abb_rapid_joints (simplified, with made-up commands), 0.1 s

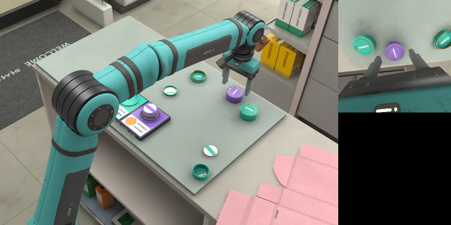R joints 9 16 83 0 81 -9, 815 -113 67, 0 0 -100, 0 100 0, 76. Base. Camera -144 -603 1014, 55 44 -72, 64 -77 2
MoveAbsJ [8.5,16.3,82.9,0.0,80.7,-8.6], v10, fine, tool0;
g_MoveTo 75.8;
Set_base [0.0,0.0,0.0];

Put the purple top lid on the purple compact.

MoveAbsJ [8.5,16.4,83.6,0.0,80.0,-8.7], v30, fine, tool0;
Set_base [-0.2,-0.1,0.0];
